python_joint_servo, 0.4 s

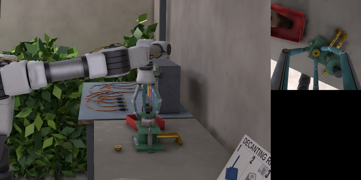R joints 104 3 -93 59 -82 92 -30, 607 118 948, 0 0 -100, -7 -100 0, 45, tips 0 -29 199, 25 14 199, -25 15 200. Torso joints 280. Camera 263 -1552 1377, 17 97 -18, 98 -18 0
arm.servo_j([1.816, 0.056, -1.629, 1.030, -1.423, 1.609, -0.531])
arm.gripper.move(0.045)
arm.move_thumb(0.000, -0.029, 0.199)
arm.move_index(0.025, 0.014, 0.199)
arm.move_middle(-0.025, 0.015, 0.200)
torso.move(0.280)

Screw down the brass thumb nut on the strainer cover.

arm.servo_j([1.806, 0.010, -1.631, 0.896, -1.426, 1.608, -0.610])
arm.move_index(0.024, 0.014, 0.199)
arm.move_middle(-0.025, 0.014, 0.200)
